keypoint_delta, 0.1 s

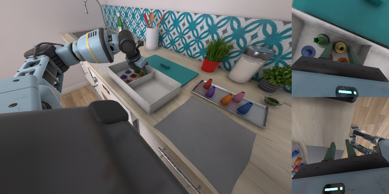R 317 187 -88, 0 100 -1, -46 0 -89, 32. L -21 320 521, 29 90 33, 76 0 -66, 46. Base. Head 49 46. Camera 1245, 0 72 70, 100 0 0

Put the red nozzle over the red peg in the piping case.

R500500500 L501468500 B500500500
